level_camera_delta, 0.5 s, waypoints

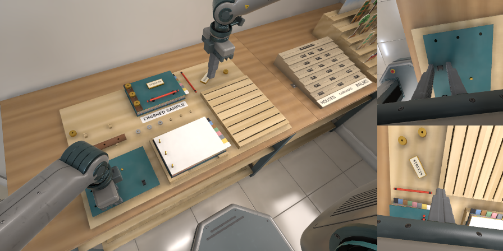R 123 573 602, 0 100 0, 47 0 -88, 0. L -184 661 159, 0 100 0, -47 0 88, 30. Base. Camera 695, 5 84 53, 100 -6 0

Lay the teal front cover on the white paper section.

R500500500500500500500 L500501500500500500470 B500500500
